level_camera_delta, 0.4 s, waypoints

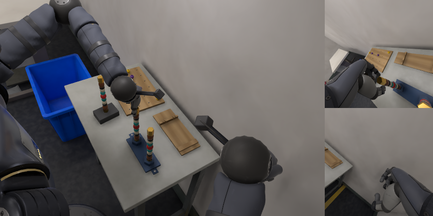R 216 511 266, 0 100 0, 78 0 62, 21, tips 16 22 106, 17 73 107, 6 44 74, -10 40 66, -22 39 59. L -59 673 605, -1 100 -1, -8 -1 -100, 17, tips 15 -24 124, 15 -70 125, 6 -43 74, -10 -40 66, -22 -39 60. Base. Camera 895, 5 74 67, 100 -6 0

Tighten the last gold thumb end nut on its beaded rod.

R500499500500500500499t500501500i501500500m500500499r500500499l501499500 L499499500501479501501t500500500i500500500m500500500r500500500l500500499
